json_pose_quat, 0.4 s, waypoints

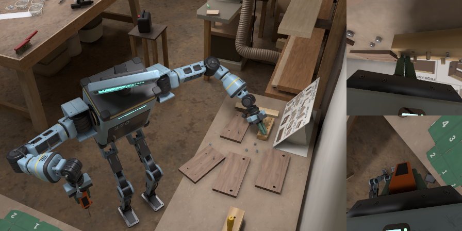R 405 -415 1005, 1 0 -100, 0 -100 0, 42. L 502 669 832, 72 0 -70, -1 100 0, 5. Base. Camera 1405 -534 2312, -62 39 -68, 57 82 -5
{"right": {"position": [0.405, -0.415, 1.005], "rotation": [0.001, 1.000, 0.000, 0.005], "gripper": 0.042}, "left": {"position": [0.502, 0.669, 0.832], "rotation": [0.390, -0.005, 0.921, 0.001], "gripper": 0.005}, "base": [0.000, 0.000, 0.000]}

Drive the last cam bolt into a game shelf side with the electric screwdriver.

{"right": {"position": [0.406, -0.415, 1.006], "rotation": [0.001, 1.000, 0.000, 0.004], "gripper": 0.032}, "left": {"position": [0.502, 0.664, 0.828], "rotation": [0.388, 0.001, 0.922, -0.003], "gripper": 0.000}}
